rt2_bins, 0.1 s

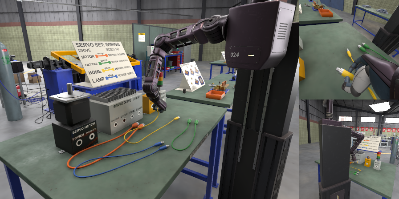R 146 -467 72, -5 -49 -87, -80 54 -26, 5, tips 15 25 91, 15 48 92, 5 38 53, -9 35 47, -18 35 43. Base. Camera 808 360 471, -56 -78 -29, -81 59 -1

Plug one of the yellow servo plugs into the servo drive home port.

0 139 129 130 127 123 146 255 128 128 128 128 128 128 128 128 128 128 128 128 128 128 128 128 128 128
